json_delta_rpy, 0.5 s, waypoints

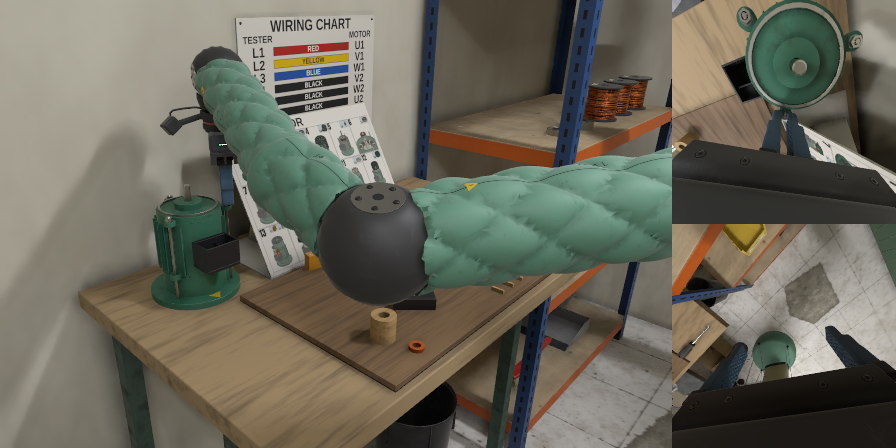R 686 -276 1133, 0 0 -100, 0 -100 0, 110. L 626 879 974, 0 0 -100, 100 -8 0, 9. Base. Camera -301 958 1296, 89 -27 -38, -29 -96 0

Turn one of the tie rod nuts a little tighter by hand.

{"right": {"rotation": {"roll": 0.0, "pitch": -0.1, "yaw": 0.0}}, "left": {"position": {"x": 0.2, "y": -0.5, "z": 0.3}, "rotation": {"roll": -0.1, "pitch": 0.0, "yaw": -0.7}, "grip": 0.22}}
